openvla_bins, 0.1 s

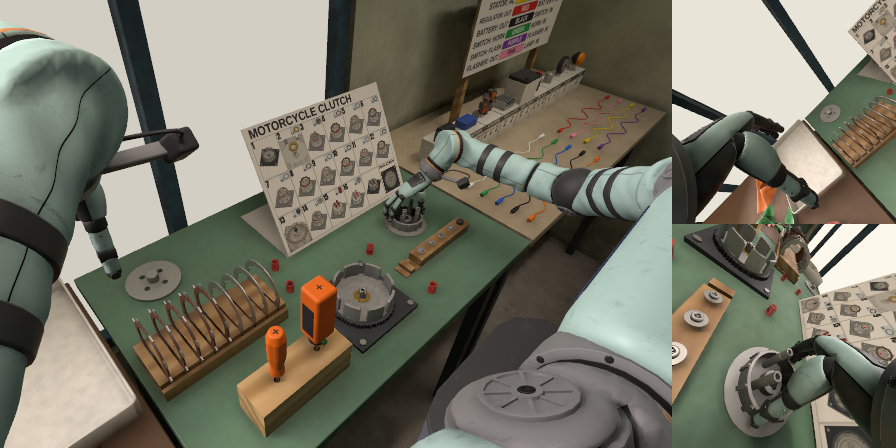R 176 -24 1088, -5 76 65, -95 16 -26, 76, tips 13 -7 104, 18 80 105, 4 84 105. L -234 15 410, -6 76 65, 70 50 -52, 81, tips 13 10 103, 18 -89 104, 3 -89 105. Base. Camera 709, 6 -76 -65

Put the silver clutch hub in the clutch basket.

121 127 116 128 118 120 194 128 128 128 128 128 128 128 128 128 128 128 128 128 128 128 255 128 128 128 128 128 128 128 128 128 128 128 128
